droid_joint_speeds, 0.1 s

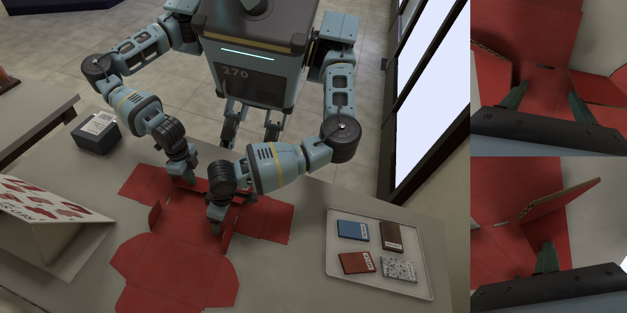R joints 104 33 -93 105 -99 67 -19, 468 -70 35, 1 27 -96, -100 -1 -2, 0. L joints 108 16 -99 76 -96 77 -28, 552 63 15, 0 0 -100, 100 0 0, 79. Torso joints 399. Base. Camera 937 205 778, -63 -18 -76, -32 95 4

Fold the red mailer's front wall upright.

[0.00, -0.01, 0.00, -0.01, 0.00, 0.00, 0.00, 1.00, 0.00, 0.00, 0.00, -0.01, 0.00, 0.00, -0.01, 0.27, 0.001, 0.000, 0.000, 0.00]
